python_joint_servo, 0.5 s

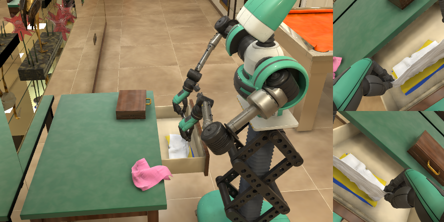R joints 34 89 -74 130 34 -39 61, 303 -288 816, -21 4 -98, 97 11 -20, 0, tips 12 46 123, 22 52 126, 1 51 126, -12 47 122, -27 49 109. L joints 57 17 -98 110 26 -84 95, 299 -85 815, -21 -4 -98, -97 10 21, 0, tips 13 -48 123, 23 -51 126, 2 -48 126, -13 -47 122, -28 -49 109. Torso joints 316. Base. Camera 531 1254 1806, -8 -84 -53, -100 9 0
right.servo_j([0.587, 1.558, -1.300, 2.263, 0.595, -0.686, 1.062])
right.gripper.move(0.000)
right.move_thumb(0.012, 0.046, 0.123)
right.move_index(0.022, 0.052, 0.126)
right.move_middle(0.001, 0.051, 0.126)
right.move_ring(-0.012, 0.047, 0.122)
right.move_little(-0.027, 0.049, 0.109)
left.servo_j([1.000, 0.289, -1.704, 1.921, 0.458, -1.471, 1.660])
left.gripper.move(0.000)
left.move_thumb(0.013, -0.048, 0.123)
left.move_index(0.023, -0.051, 0.126)
left.move_middle(0.002, -0.048, 0.126)
left.move_ring(-0.013, -0.047, 0.122)
left.move_little(-0.028, -0.049, 0.109)
torso.move(0.316)
base.move(0.000, 0.000, 0.000)

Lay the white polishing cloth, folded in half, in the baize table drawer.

right.servo_j([0.516, 1.548, -1.354, 2.252, 0.464, -0.654, 1.154])
right.move_thumb(0.019, 0.078, 0.105)
right.move_index(0.019, 0.030, 0.115)
right.move_middle(0.005, 0.039, 0.119)
left.servo_j([0.928, 0.284, -1.757, 1.916, 0.393, -1.449, 1.700])
left.move_thumb(0.020, -0.080, 0.105)
left.move_index(0.018, -0.028, 0.115)
left.move_middle(0.005, -0.037, 0.120)
left.move_ring(-0.013, -0.047, 0.121)
left.move_little(-0.027, -0.049, 0.109)
